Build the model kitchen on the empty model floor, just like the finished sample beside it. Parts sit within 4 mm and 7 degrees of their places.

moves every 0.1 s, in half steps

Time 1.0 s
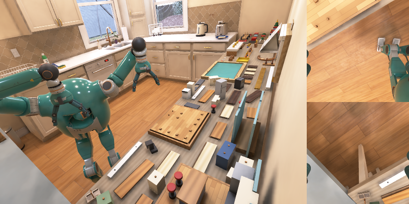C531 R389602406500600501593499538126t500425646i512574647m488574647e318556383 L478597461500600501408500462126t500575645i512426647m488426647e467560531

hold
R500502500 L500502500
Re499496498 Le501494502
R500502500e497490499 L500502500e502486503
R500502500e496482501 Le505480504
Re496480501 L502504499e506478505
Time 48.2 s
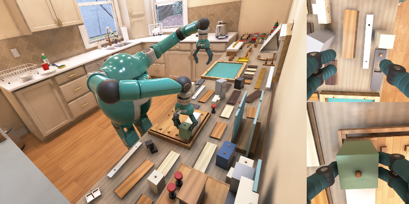C531 R524634404500600500419500558043t500470645i512530647m488530646e453563382 L574591518500600500418500558058t500538645i512463647m488463646e550552585

hold
hold
R500504500501498502500
R499508503
R499510503499500503500
R499510503499500503500
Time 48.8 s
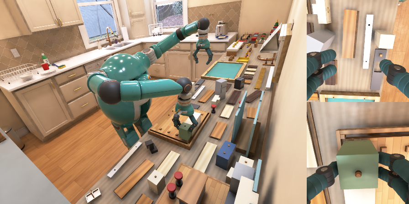C531 R524635405499600500418499558043t500470645i512530647m488530646e454563383 L574591518500600500418500558058t500538645i512463647m488463646e550552585

R501510502
R500510500
R500510500
R500510500
R500512500
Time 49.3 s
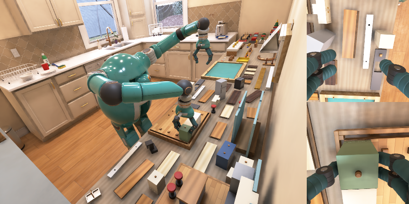C531 R524638405498600500418499557043t500470645i512530647m488530646e455565383 L574591518500600500418500558058t500538645i512463647m488463646e550552585

R500512500
R500508500
hold
hold
R500500500
hold
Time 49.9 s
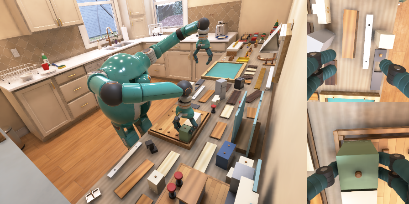C531 R524639405498600500418499557043t500470645i512530646m488530646e455565383 L574591518500600500418500558058t500538645i512463647m488463646e550553585

hold
hold
R500500500
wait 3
Rt500510498i500492498m500492498
Rt500504499i500496499m500497499
Rt500499500i500501500m500501500
Rt500498500i500502500m500502500
Rt500497500i500503500m500503500
Rt500496500i500504500m500504500
Rt500494500i500505500m500505500
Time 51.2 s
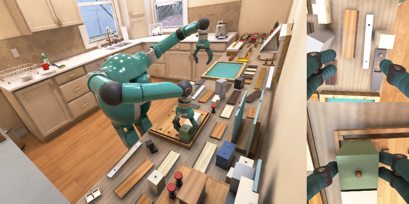C531 R524639405499600500418499557051t500466645i512534646m488534646e455565383 L574591518500600500418500558058t500538645i512463647m488463646e550552585

hold
hold
hold
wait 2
R500486500
R501470497t500495500i500504500m500504500
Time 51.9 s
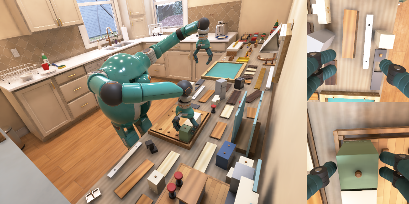C531 R524638405498600500418499557058t500462645i512537646m488537646e455565383 L574591517500600500418500558058t500538645i512463647m488463646e550553585

R499458496i500505500m500505500
R493456490
R481468472
R467486452
R453498428500502500500
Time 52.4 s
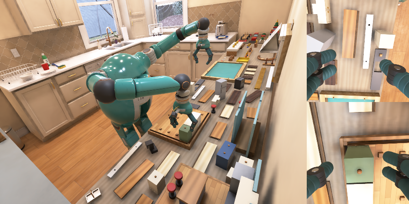C531 R521629399499600500418499557067t500457645i512542646m488542646e449561380 L574591518500600500418500558058t500538645i512463647m488463646e550552586

R439500408500504500500
R431502399500504500500
R430500398500504500500
R431500397
R431500397500502500500e433496488
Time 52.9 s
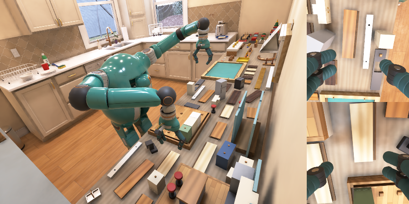C531 R502629372499600501420499560067t500457645i512542646m488542646e428562373 L574591518500600500418500558058t500538645i512463647m488463646e550552586

R431500397499504498500e438498491
R433500398e448500495
R437498405497504499500
R446502421
R463500443500502500500
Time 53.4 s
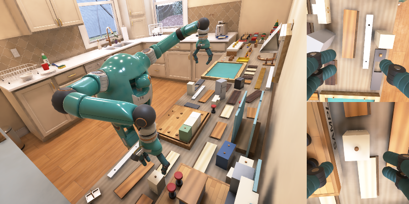C531 R485629346500600500422500563067t500457645i512542646m488542646e415562372 L574591518500600500418500558058t500538645i512463647m488463646e550553586

R479500466
R490500485
hold
hold
hold
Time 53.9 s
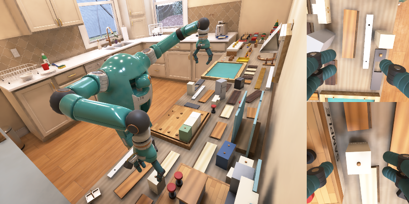C531 R482629341500600500422500563067t500457645i512542646m488542646e414562372 L574591518500600500418500558058t500538645i512463647m488463646e550552586

R507506507t500501500i500499500m500499500
R513516515t500507500i500495500m500495500
R516534520t500504500i500497500m500497500
R516548520t500506500i500495500m500495500
R511558512t500514498i500489499m500489499
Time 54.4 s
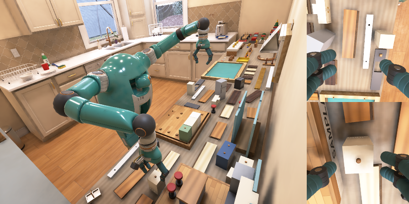C531 R485638346500600500422500563058t500463645i512538646m488538646e416565372 L574591518500600500418500558058t500538645i512463647m488463646e550552586

R503556505t500503500i500498500m500498500
R500542500t500508499i500493499m500493499
R500528500t500495502i500502501m500502501
R500512500t500496501
Rt500494501
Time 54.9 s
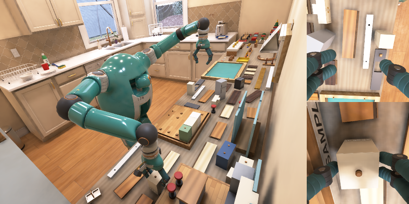C531 R486646346500600500422500563052t500466646i512534647m488534647e417569371 L574591518500600500418500558058t500538645i512463647m488463646e550552585

Rt500497500i500501500
Rt500505500i500495500m500495500
Rt500505500
Rt500505500i500495500m500495500
Rt500503499
Rt500509498i500494499m500494499
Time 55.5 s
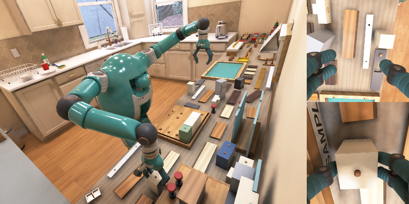C531 R486646346500600500422500563046t500468646i512531647m488531647e417569371 L574591518500600500418500558058t500538645i512463647m488463646e550552585

Rt500515496i500489497m500489497
Rt500515496
Ri500488497m500488497
Rt500513497i500489498m500490498
Ri500490498
Rt500512497
R500494500i500491498m500491498
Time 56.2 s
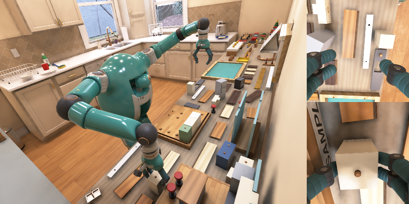C531 R486646346500600500422500563043t500470645i512530647m488530646e417569371 L574591517500600500418500558058t500538645i512463647m488463646e550552585

R500482500
R503460508500504500500t500511497
R508436522500512500500
R517418542500526500500
R525412565500540500500e504454509
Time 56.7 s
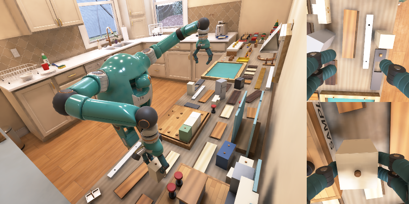C531 R487633351500600500429500571043t500469645i512530647m488530646e416563372 L574591517500600500418500558058t500538645i512463647m488463646e550552585

R532422585500554500500
R538436600500564500500
R540460608503570501500
R543480609502570499500
R544494610502572499500
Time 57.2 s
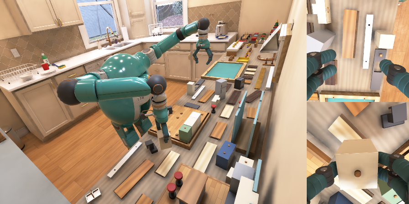C531 R499618380500600499486501599043t500469645i512530647m488530646e422555374 L574591517500600500418500558058t500538645i512463647m488463646e550552585

R542498610503572501500e556480515
R540500608503570501500
R542500607502570499500
R537500596500562500500
R528502576500550500500
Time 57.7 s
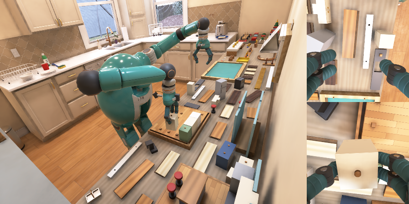C531 R510618408500600499546501589043t500469645i512530647m488530646e439550379 L574591518500600500418500558058t500538645i512463647m488463646e550553585

R521512551502536499500 L500500500
R511526526502520499500
R504544509502508499500
R501560502
R500556500
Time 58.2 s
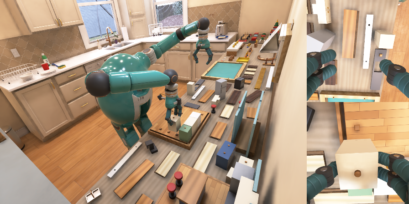C531 R512629413500600500558500582043t500469645i512530647m488530646e446554381 L574591518500600500418500558058t500538645i512463647m488463646e550553585

R500540500
R500522500500500500500
hold
hold
hold
R502500499
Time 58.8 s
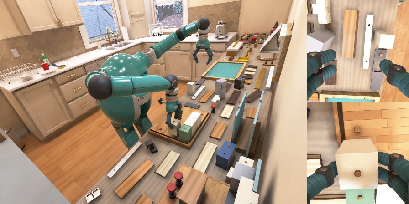C531 R512633414500600500558500582043t500469645i512530647m488530646e447556380 L574591518500600500418500558058t500538645i512463647m488463646e550553586

R505504497
R507506495
R507506495
R507506495
R507506495
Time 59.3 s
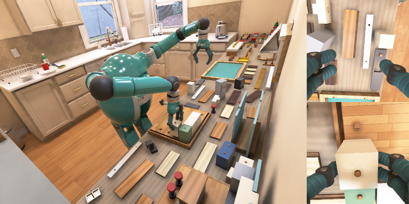C531 R513635412500600500558500582043t500469645i512530647m488530646e448558381 L574591518500600500418500558058t500538645i512463647m488463646e550553586

R505506497
R502508499
R500510500
R500512500
R501512502e504500502
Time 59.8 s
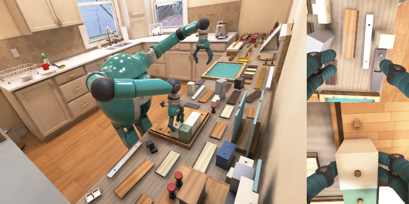C531 R514638412500600500558500582043t500469645i512530647m488530646e448559381 L574591518500600500418500558058t500538645i512463647m488463646e550553585

R501510502e504498502
R500508500
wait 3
Rt500508499i500494499m500494499
Rt500502500i500499500m500499500
Rt500499500i500501500m500501500
Rt500498500i500502500m500502500
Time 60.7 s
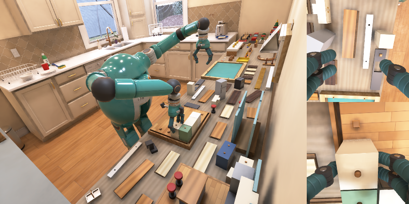C531 R514639412500600500557500582046t500468645i512531647m488531647e449559381 L574591518500600500418500558058t500538645i512463647m488463646e550553585

Rt500497500i500503500m500503500
R500502500t500495500i500506500m500506500
Rt500494500
hold
hold
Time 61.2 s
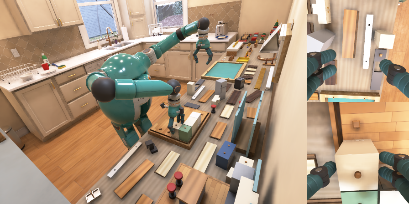C531 R514639412500600500558500582058t500462645i512537647m488537647e449559381 L574591518500600500418500558058t500538645i512463647m488463646e550553585

Rt500499500
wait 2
R500488500
R500474500t500496500i500505500m500505500
R500456500t500495500
R499448498500498500500t500496500
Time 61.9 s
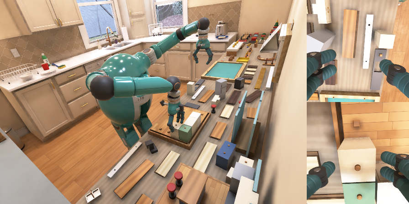C531 R514636412500600500557500582062t500460645i512539647m488539647e448557381 L574591518500600500418500558058t500538645i512463647m488463646e550553585

R499456488500488500500
R500474478500474500500
R499490467500456500500
R500498454498440501500
R499500445498428501500
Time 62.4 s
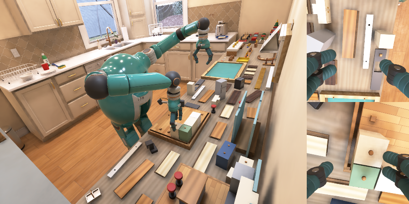C531 R514627405500600500529500596067t500457645i512542647m488542647e444556379 L574591518500600500418500558058t500538645i512463647m488463646e550553585

R499500442500422500500
R499500438500420500500
R500500440498422501500e487506495
R500504447498430501500
R499506457499442498500
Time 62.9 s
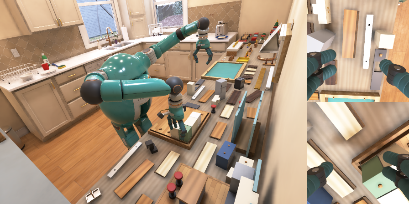C531 R514627389500600500459500591067t500457645i512542647m488542647e440559377 L574590518501600500418500558058t500538645i512463647m488463646e549552586

R498508470500458500500
R499504481498474501500
hold
hold
hold
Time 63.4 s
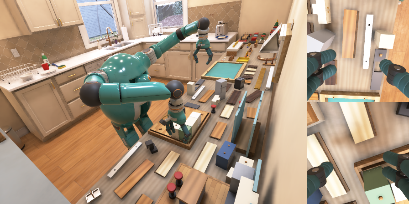C531 R513629385499600500441500581067t500457645i512542647m488542647e439560377 L574591518500600500418500558058t500538645i512463647m488463646e550552585

hold
hold
B504497504
B510491511
R502502496 B517484518
B523478525
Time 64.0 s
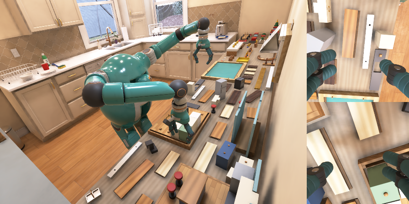C531 R518628382500600499438500579067t500457645i512542647m488542647e444560371 L575591517500600500417500555058t500538645i512463647m488463646e548552584

B528473530
B533470534
B535468537
B536467538
B536467538
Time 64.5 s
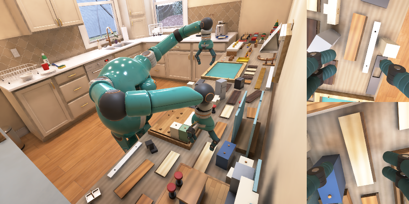C531 R539629369500600500429500570067t500457645i512542647m488542647e467560349 L578591510500600500410500544058t500538645i512463647m488463646e542552573

B534470536
B530473532
B526477527
B520482521
B513487515
